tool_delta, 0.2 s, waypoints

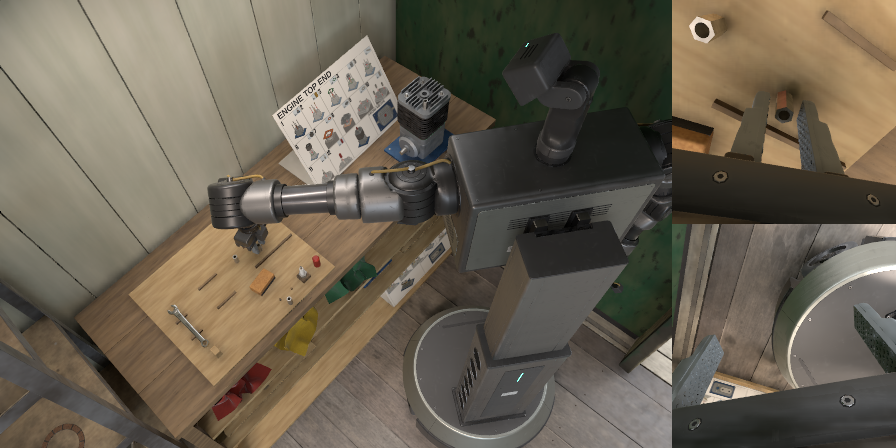R 639 1795 761, 0 100 0, -13 0 -99, 110. L -365 1445 815, 0 100 0, 42 0 91, 25. Base. Camera 2332, -8 85 52, 100 9 0

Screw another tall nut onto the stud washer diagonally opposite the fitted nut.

R500500500 L500500500500500500484 B500500500
